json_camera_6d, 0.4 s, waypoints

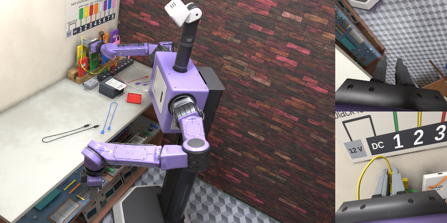R -527 -437 2054, -88 -33 35, 48 -46 75, 11. L -280 303 1225, -18 78 60, 24 62 -75, 24. Base. Camera 1215, 18 -78 -59
{"right": {"position": [-0.527, -0.437, 2.054], "rotation": [0.089, -0.825, -0.559, 0.476, -0.458, 0.751], "gripper": 0.011}, "left": {"position": [-0.280, 0.303, 1.225], "rotation": [0.954, -0.007, 0.299, 0.238, 0.623, -0.745], "gripper": 0.024}, "base": [0.000, 0.000, 0.000]}

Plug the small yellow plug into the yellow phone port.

{"right": {"position": [-0.529, -0.443, 2.052], "rotation": [0.087, -0.825, -0.558, 0.474, -0.458, 0.752], "gripper": 0.000}, "left": {"position": [-0.280, 0.303, 1.225], "rotation": [0.954, -0.007, 0.299, 0.239, 0.623, -0.745], "gripper": 0.024}, "base": [0.000, 0.000, 0.000]}
